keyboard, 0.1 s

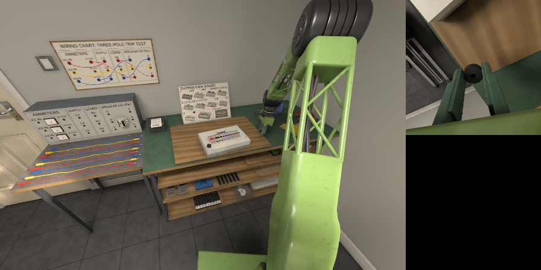R 390 593 776, 0 100 0, 0 0 100, 27. Base. Head 3 38. Camera 694, 0 62 78, 100 0 0

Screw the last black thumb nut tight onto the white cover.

> a10 r3 s3 q6 x10
